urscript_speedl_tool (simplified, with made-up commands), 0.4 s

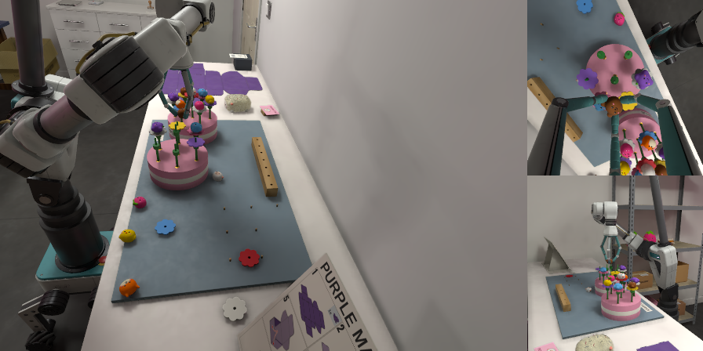R -213 434 833, 1 100 -1, -65 1 76, 29, tips 0 -22 198, 14 8 197, -21 12 199. Base. Camera 652, 7 62 78, 99 -11 0

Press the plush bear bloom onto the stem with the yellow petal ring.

speedl(in_tool([0.000, 0.049, 0.038, -0.01, 0.00, 0.00]), a=5)
rq_move(234)
set_thumb([0.000, 0.000, 0.000])
set_index([0.002, 0.001, 0.000])
set_middle([0.000, 0.000, 0.000])
set_base([0.000, 0.000, 0.000])
